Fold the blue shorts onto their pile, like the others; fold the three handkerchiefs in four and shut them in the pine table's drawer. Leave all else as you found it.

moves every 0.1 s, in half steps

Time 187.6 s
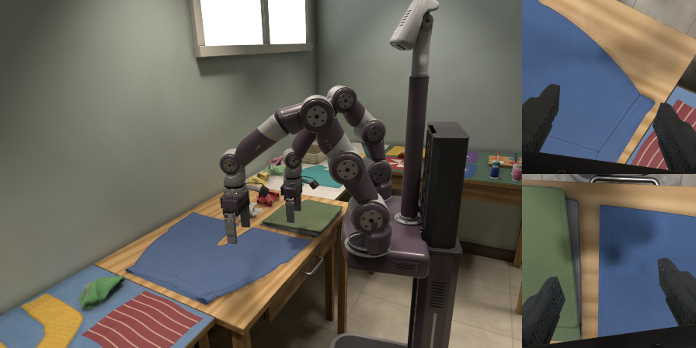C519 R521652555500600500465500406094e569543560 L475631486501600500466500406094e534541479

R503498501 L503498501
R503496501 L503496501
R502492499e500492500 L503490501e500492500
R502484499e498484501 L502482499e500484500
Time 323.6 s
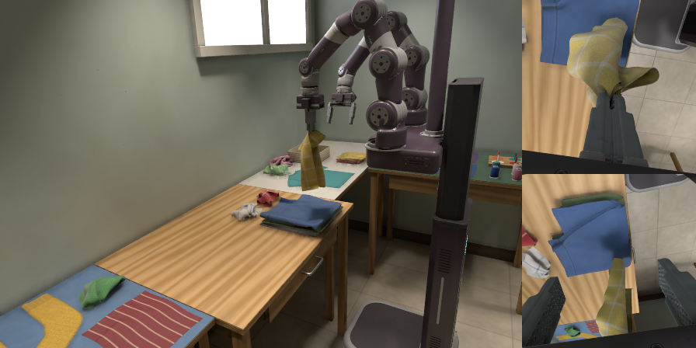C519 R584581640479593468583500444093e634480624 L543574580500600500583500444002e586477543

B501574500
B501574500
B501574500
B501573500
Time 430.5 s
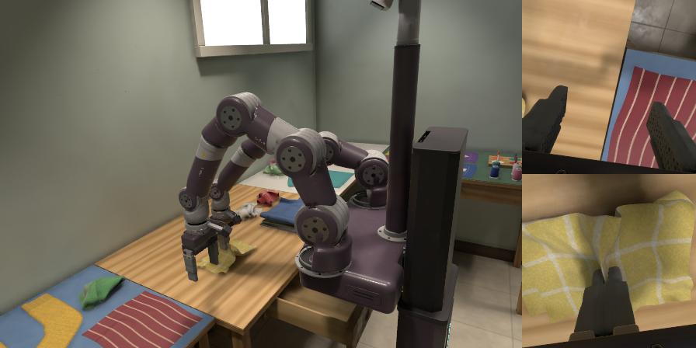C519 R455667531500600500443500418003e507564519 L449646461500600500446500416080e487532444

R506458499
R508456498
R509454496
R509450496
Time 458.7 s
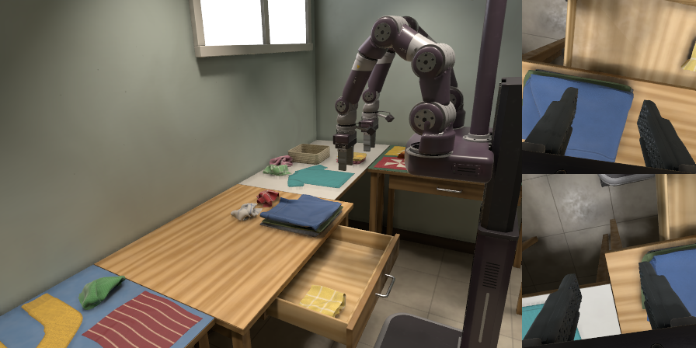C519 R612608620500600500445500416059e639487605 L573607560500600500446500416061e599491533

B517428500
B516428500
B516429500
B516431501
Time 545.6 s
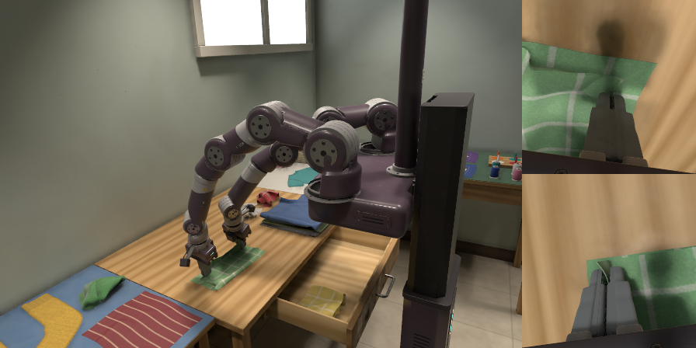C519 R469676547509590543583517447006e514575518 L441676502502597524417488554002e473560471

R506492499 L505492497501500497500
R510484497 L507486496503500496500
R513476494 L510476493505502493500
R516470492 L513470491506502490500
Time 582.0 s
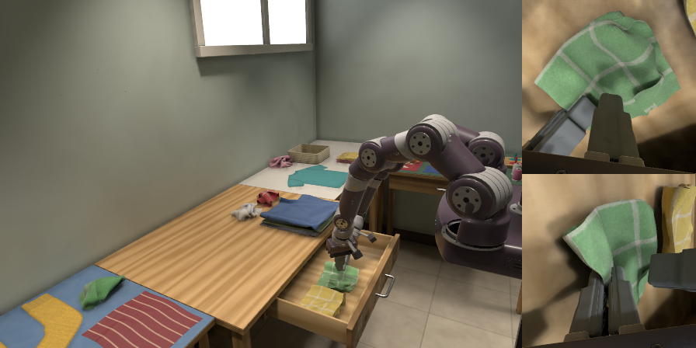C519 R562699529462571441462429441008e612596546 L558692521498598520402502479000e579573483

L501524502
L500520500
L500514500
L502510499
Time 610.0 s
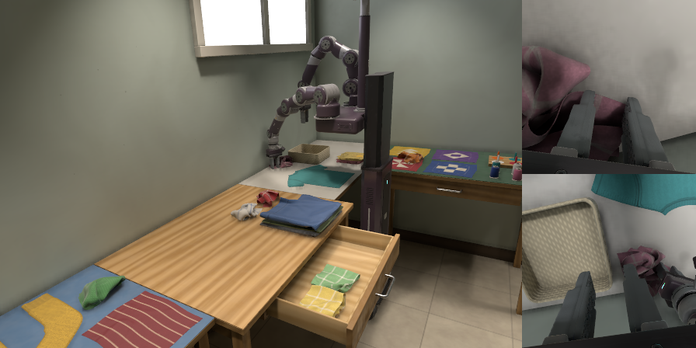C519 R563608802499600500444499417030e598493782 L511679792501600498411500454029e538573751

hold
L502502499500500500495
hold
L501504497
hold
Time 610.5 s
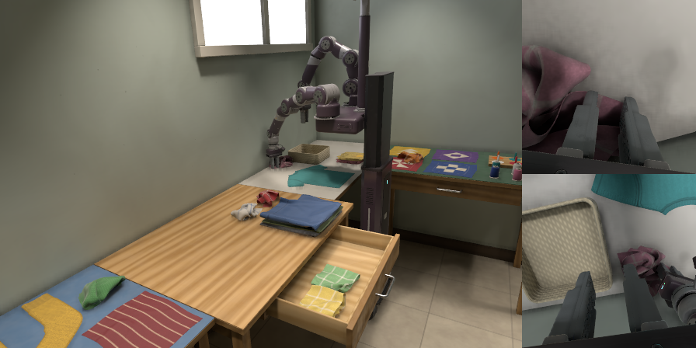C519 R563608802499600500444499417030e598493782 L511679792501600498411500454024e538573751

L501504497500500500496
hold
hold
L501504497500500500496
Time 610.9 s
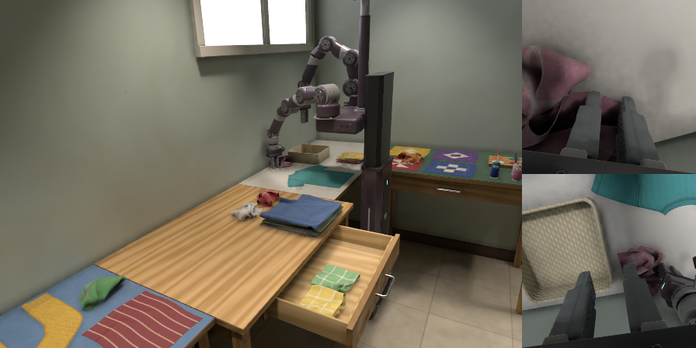C519 R563608802499600500444499417030e598493782 L511679792500600499411500454016e538573751

hold
hold
L501504497499500498496
hold
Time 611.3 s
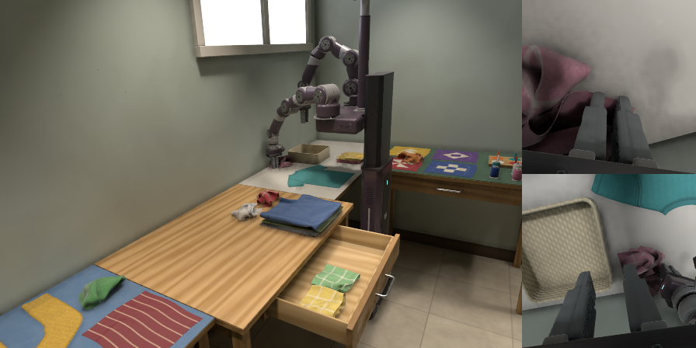C519 R563608802499600500444499417030e598493782 L511679792501600498411500454012e537573751

L501504497500500500488
hold
L500498500500500500505
hold
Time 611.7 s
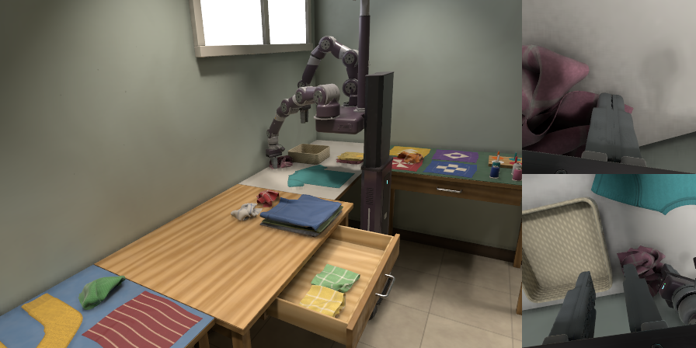C519 R563608802499600500444499417030e598493782 L510679792501600498411500454000e537573751

hold
hold
hold
L501492497500500500507
L503484496500502500510
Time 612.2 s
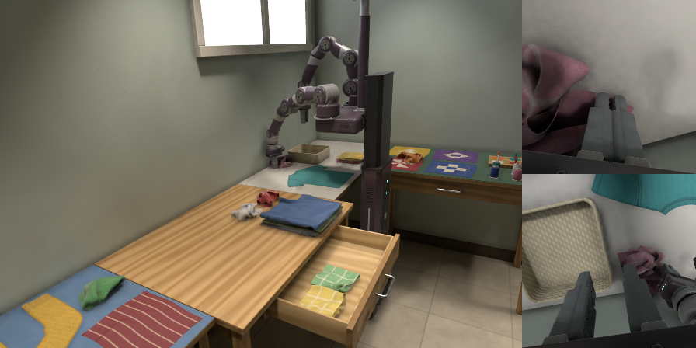C519 R563608802499600500444499417030e598493782 L510678792501600498411500454004e537572751

L503478496503506501500
L503476496504512504503
L503476496504520507500
L504476496504526507504
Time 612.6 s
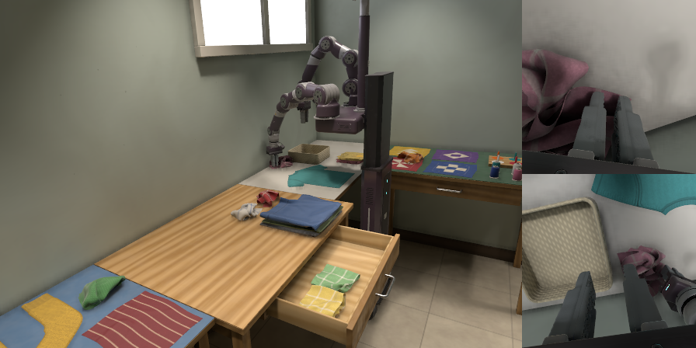C519 R563608802499600500444499417030e598493782 L511674791498600501407498462013e537564752

L504476496505528506500
L504478498506528508503
L502480499504528509500
L502482499504528507504
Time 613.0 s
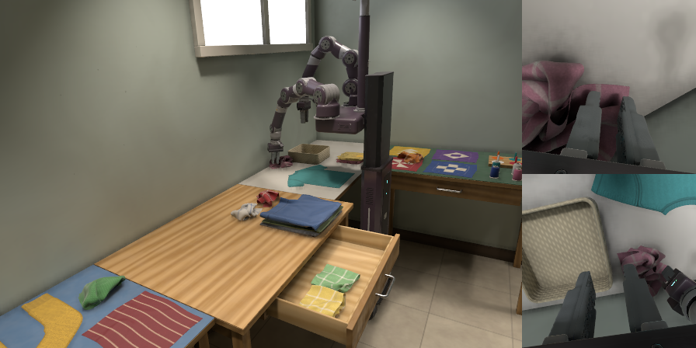C519 R563608802499600500444499417030e598493782 L511669791493600506402494483020e538556752

L502484499505528506500
L500488500506526508500
L500492500504526509500
L500494500503528510503
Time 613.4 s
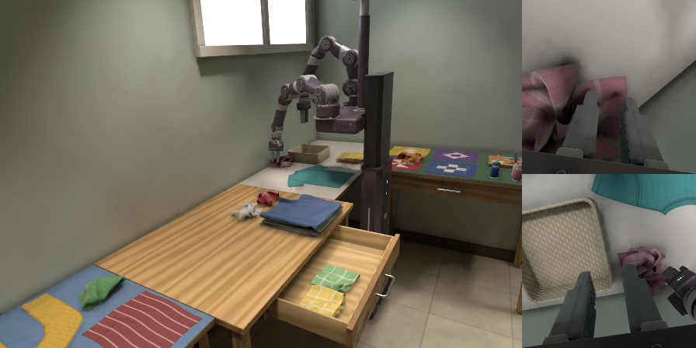C519 R563608802499600500444499417030e598493782 L511667791489599512401488503024e539552752

L500496500503528510500
L500498500500526509500
L500498500498526510500
L501500502499528512500
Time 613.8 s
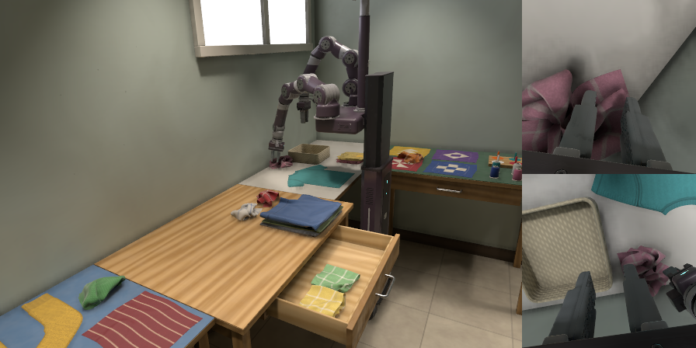C519 R563608802499600500444499417030e598493782 L511667792485598515405481524027e540551752

L501502502501528511500
L501502502501526511500
L501502502499526512500
L500502504499528512503
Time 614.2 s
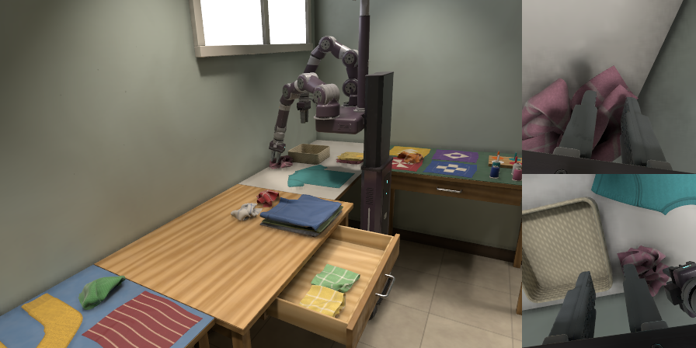C519 R563608802499600500444499417030e598493782 L511667793480596518414474543027e541552751

L498506505501528511500
L500508504500526509500
L499508503500524509500
L499508503500520509500
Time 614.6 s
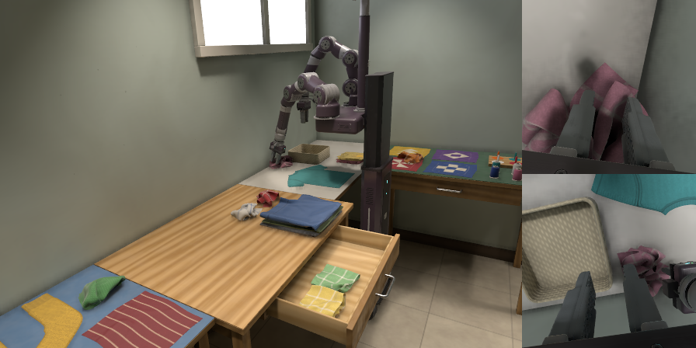C519 R563608802499600500444499417030e598493782 L510669794477595522426468560030e542555750

L499506503499516507500
L501504502500510504500
L500502500501506502500
hold
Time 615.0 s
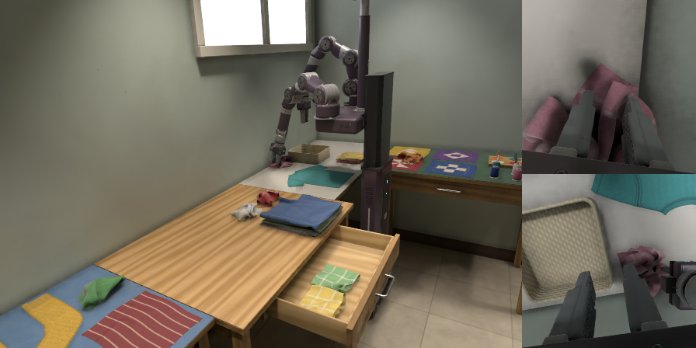C519 R563608802499600500444499417030e598493782 L510671795476594524433466566030e543557749

hold
hold
L499502498
L498506501
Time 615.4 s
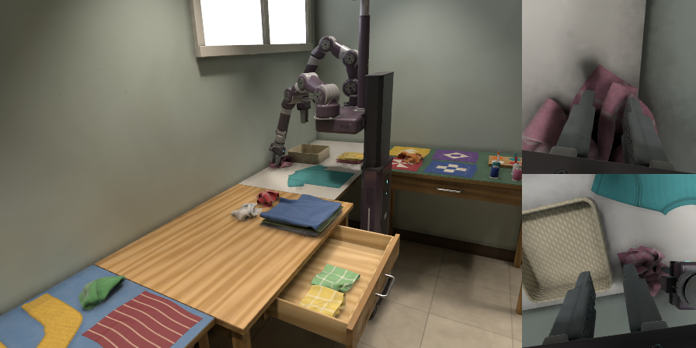C519 R563608802499600500444499417030e598493782 L510671795476594524433466566030e543558749

L496512502
L496514502
L496514502
L497510504
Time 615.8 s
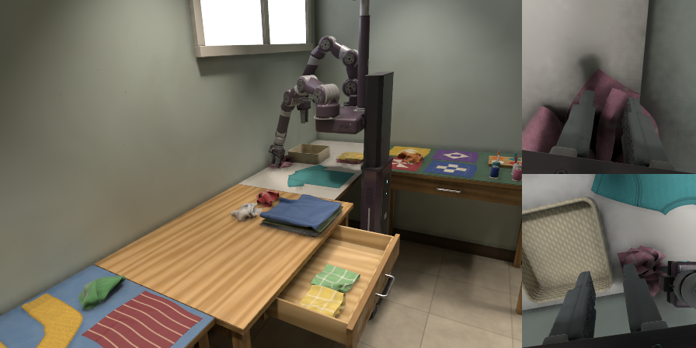C519 R563608802499600500444499417030e598493782 L509675796476594524433466566030e542561750

L498508501
L498504501
L500502500
hold
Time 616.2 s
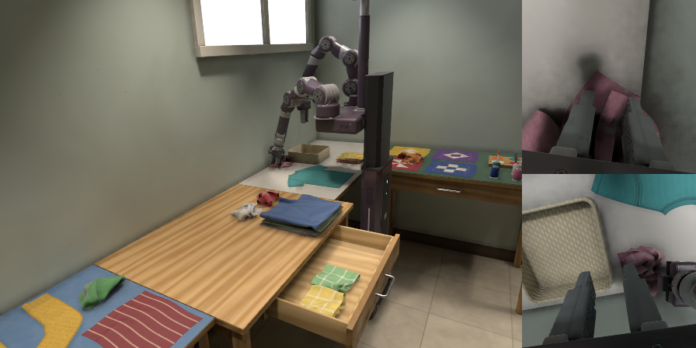C519 R563608802499600500444499417030e598493782 L509676796476594524433466566030e542563751

L501498497
hold
L501498497500500500492
hold
L501500497501500502491
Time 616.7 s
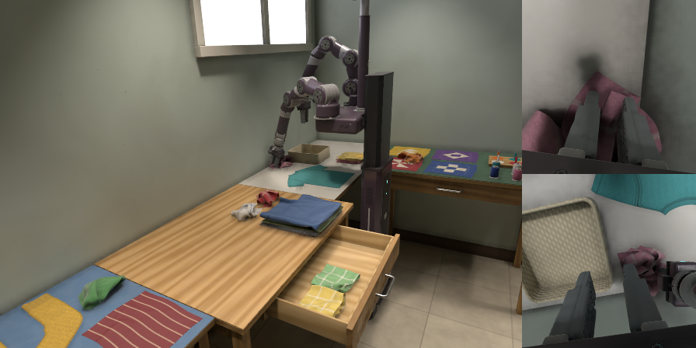C519 R563608802499600500444499417030e598493782 L508676796476594524433466566022e541563751

L502502499
L502502499500500500487
hold
L501500497
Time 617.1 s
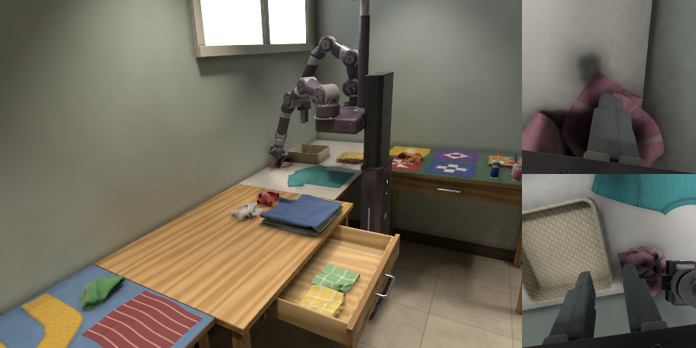C519 R563608802499600500444499417030e598493782 L509677796476594524433466566000e542564750

hold
L501500497
hold
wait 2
L502492499
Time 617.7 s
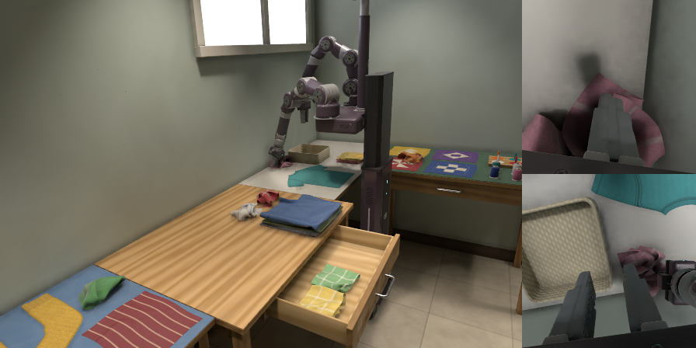C519 R563608802499600500444499417030e598493782 L508677796476594524433466566000e542564750

L504486498
L505478497
L507472496
L507470496
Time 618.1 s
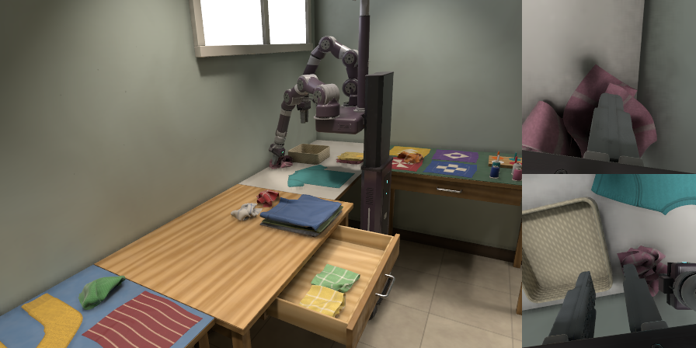C519 R563608802499600500444499417030e598493782 L509672796476594524433466566000e542560750

L507472496
L507472496
L507472496
L507476496
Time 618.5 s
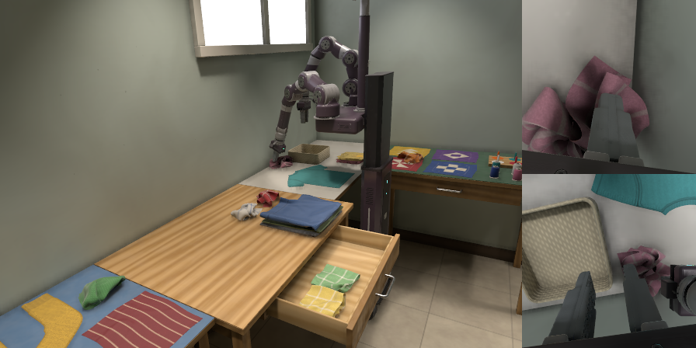C519 R563608802499600500444499417030e598493782 L511666796476594524433466566000e543554750

L505478497
L505484497
L504488498
hold
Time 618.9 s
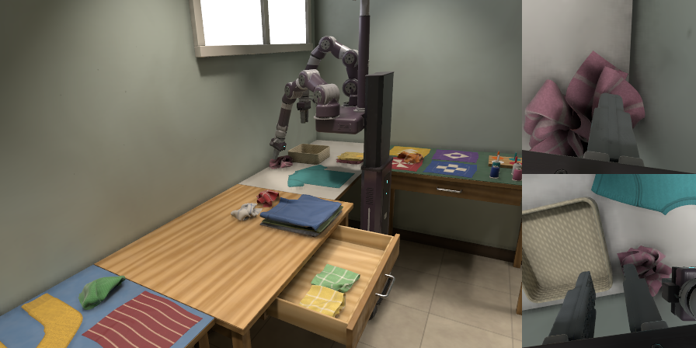C519 R563608802499600500444499417030e598493782 L511663796476594524433466566000e544551750

L501496497
hold
hold
L513496500499500498510
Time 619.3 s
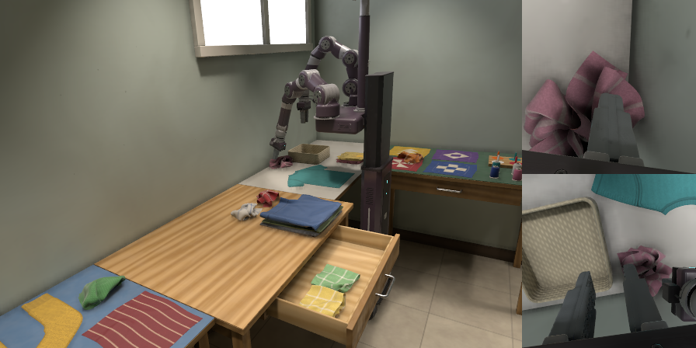C519 R563608802499600500444499417030e598493782 L511663796476594524433466566000e544550750

L524494504499500498516
L533494508496500497500
L538494510496500496511
L536496509496500496500
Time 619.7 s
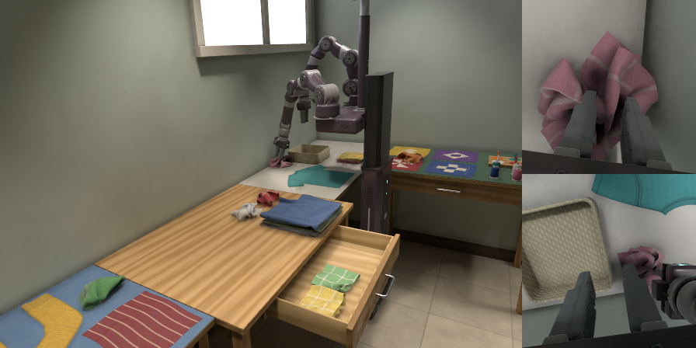C519 R563608802499600500444499417030e598493782 L519662798478595522432469567027e547548753

L528498506496500496503
L518502504
L508508503499500498500
L504516503
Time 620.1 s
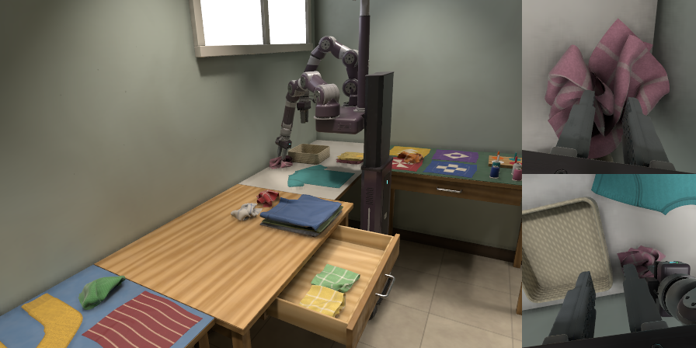C519 R563608802499600500444499417030e598493782 L522664800480596520432472567030e549549755

L501526502
L497532504
L496532504
L495526503
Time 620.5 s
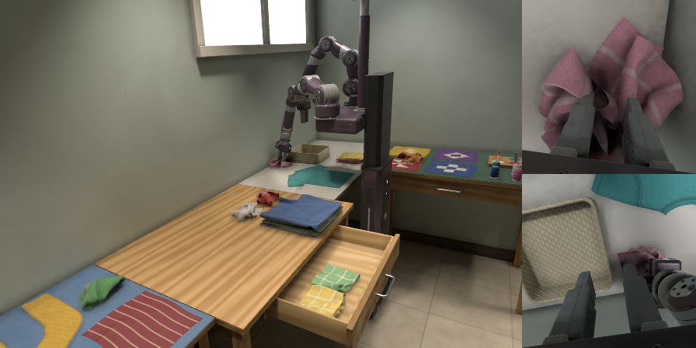C519 R563608802499600500444499417030e598493782 L521671801480596519432472568030e548556756

L496518500
hold
L499500498
hold
hold
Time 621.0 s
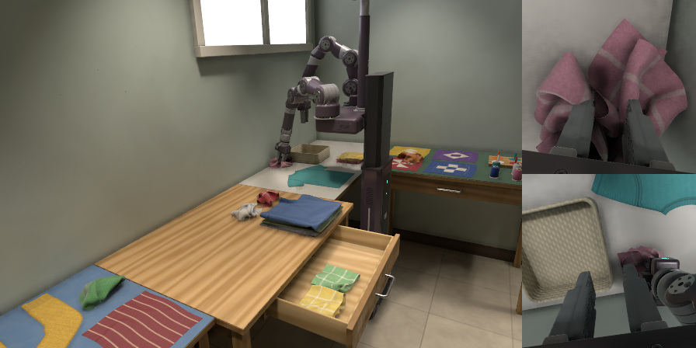C519 R563608802499600500444499417030e598493782 L520673801480596520432472567030e548559756

R501498497500500500503 L504488498
L503478496
L504468494
L507460492500500500503
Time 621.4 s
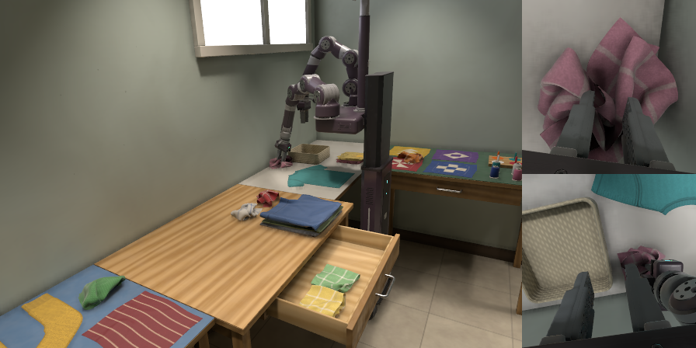C519 R563608802499600500444499417033e598493782 L521668801480596520432472567030e548555756

L509456491
L508456489
L507456487
R501498497500500500505 L507458487499498498505
